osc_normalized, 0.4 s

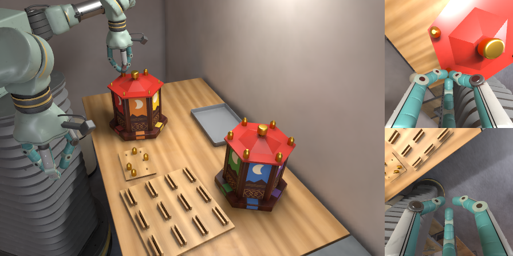R 479 -298 280, 0 0 -100, -40 -92 0, 17, tips 0 -17 146, 14 8 147, -14 9 146. L 332 279 215, 1 0 -100, 68 -74 1, 3, tips 0 8 145, 9 -5 147, -9 -5 146. Base. Camera 849 -642 713, -20 78 -60, 96 28 4

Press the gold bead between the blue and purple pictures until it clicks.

[0.005, 0.005, -0.001, 0.000, 0.000, 0.000, 0.76, 0.000, 0.000, 0.000, 0.000, 0.000, 0.000, 0.000, 0.000, 0.000, 0.023, -0.016, 0.238, 0.000, 0.000, 0.000, 1.00, 0.000, 0.000, 0.000, 0.004, -0.007, 0.004, -0.006, -0.002, 0.003, 0.000, 0.000, 0.000]
